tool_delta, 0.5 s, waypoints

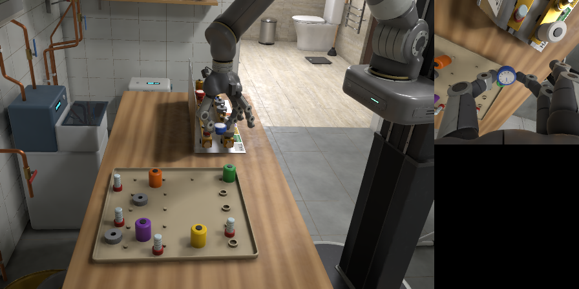R 41 528 1117, 2 100 1, 86 -3 51, 35, tips 0 -30 175, 30 95 176, 0 28 177, -30 95 176. Base. Camera 677, 3 47 88, 100 -6 0

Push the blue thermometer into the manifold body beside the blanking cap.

R649622473500500496485t500525490i500500500m500462483r500500500 B500500500
